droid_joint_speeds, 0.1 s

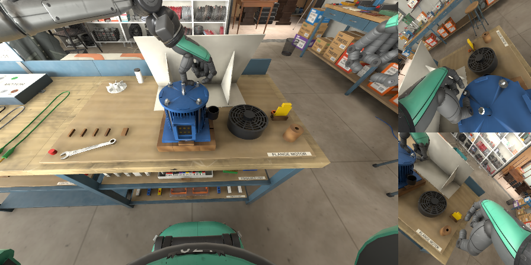R joints 139 96 -91 128 97 -89 24, 381 -332 276, 1 0 -100, 98 18 1, 11, tips 17 28 106, 18 65 107, 7 43 74, -10 40 66, -21 39 60. L joints 113 32 -95 89 115 -58 -20, 524 -13 178, -1 1 -100, -28 96 1, 12, tips 17 -27 106, 17 -66 108, 7 -43 74, -10 -40 66, -22 -39 59. Torso joints 227. Base. Head -2 43. Camera 144 -3 411, 63 -2 -78, -3 -100 0

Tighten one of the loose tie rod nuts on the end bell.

[0.00, 0.01, 0.01, 0.01, 0.00, -0.01, 0.00, 0.89, 0.000, 0.000, 0.000, 0.000, 0.000, 0.000, 0.000, 0.000, 0.000, 0.000, 0.000, 0.000, 0.000, 0.000, 0.000, 0.14, 0.09, -0.14, 0.25, -0.24, 0.22, 0.62, 0.88, 0.000, 0.000, 0.000, 0.000, 0.000, 0.000, 0.000, 0.000, 0.000, 0.000, 0.000, 0.000, 0.000, 0.000, 0.000, 0.000, 0.000, 0.000, 0.00, 0.00, 0.00]
